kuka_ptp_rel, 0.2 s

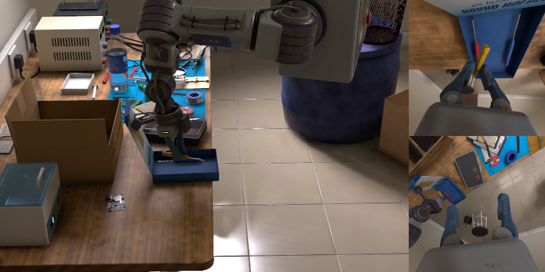R joints 146 4 30 99 29 -48 1, 407 -121 1081, 0 0 -100, 0 -100 0, 72. L joints 97 9 43 93 47 -17 -10, 323 115 824, -22 1 -97, -4 -100 0, 8. Torso joints 527. Base. Camera -182 1458 1689, 27 -83 -50, -95 -30 -2

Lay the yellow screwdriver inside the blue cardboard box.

L: PTP_REL {A1 -1.39, A2 0.31, A3 1.96, A4 -1.84, A5 0.05, A6 0.11, A7 6.37}
L: GRIP(0.4)
